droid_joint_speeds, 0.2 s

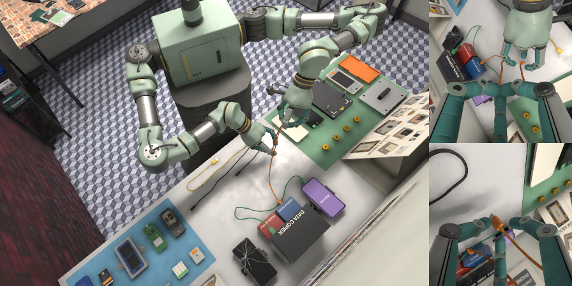R joints 82 12 -96 123 66 -80 78, 416 134 882, 37 53 -77, 31 71 63, 32, tips 0 -24 147, 21 12 147, -21 12 147. L joints 105 60 -85 131 121 -83 109, 428 174 1034, 31 -40 -86, -94 -25 -22, 0, tips 0 7 133, 7 -4 133, -7 -4 134. Torso joints 310. Base. Camera 871 -105 1873, -49 4 -87, 30 95 -12

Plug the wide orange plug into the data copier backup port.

[0.00, 0.00, 0.00, -0.02, 0.00, 0.02, -0.02, 0.77, 0.000, 0.000, 0.000, 0.000, 0.000, 0.000, 0.000, 0.000, 0.000, 0.00, 0.00, 0.00, 0.00, 0.00, 0.00, 0.00, 1.00, 0.000, 0.000, 0.000, 0.000, 0.000, 0.000, 0.000, 0.000, 0.000, 0.000, 0.000, 0.000, 0.00]
